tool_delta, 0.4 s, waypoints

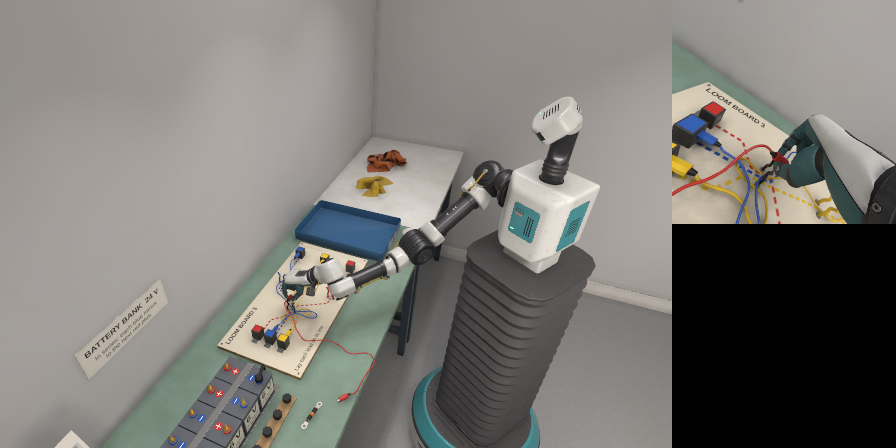R -175 1106 1092, -26 96 6, -88 -26 39, 3, tips 15 35 124, 16 60 126, 6 45 63, -10 43 56, -22 42 51. Base. Camera 1200, -1 58 81, 100 1 0

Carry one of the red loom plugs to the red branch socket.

R449486543515500501497t501508498i501492498m500500500r500500500l501499501 B500500500
